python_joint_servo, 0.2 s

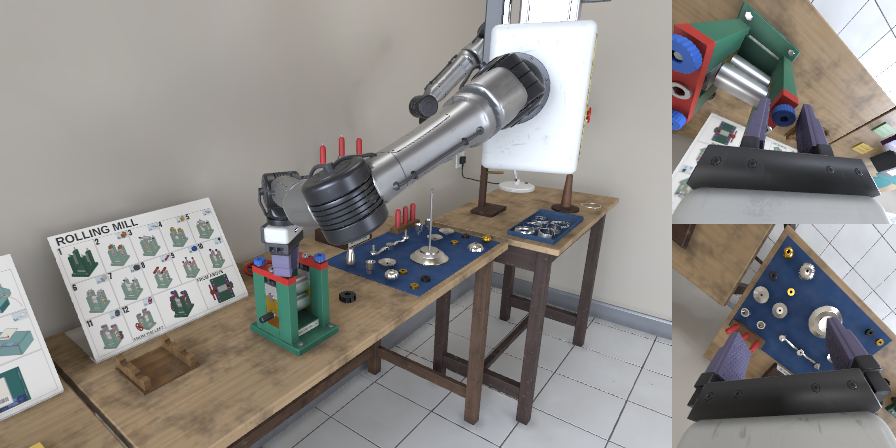R joints -42 121 12 125 96 -71 12, 326 -422 320, -31 -21 -93, -57 82 0, 94. L joints 47 62 -66 109 67 -82 57, 445 346 205, 0 0 -100, -21 98 0, 34. Torso joints 489. Base. Camera -94 1131 625, 44 -84 -32, -89 -46 -2
right.servo_j([-0.738, 2.108, 0.206, 2.180, 1.682, -1.237, 0.202])
right.gripper.move(0.094)
left.servo_j([0.818, 1.074, -1.160, 1.896, 1.163, -1.431, 0.989])
left.gripper.move(0.034)
torso.move(0.489)
base.move(0.000, 0.000, 0.000)

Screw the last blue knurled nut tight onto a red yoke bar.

left.servo_j([0.804, 1.072, -1.142, 1.895, 1.161, -1.438, 1.456])
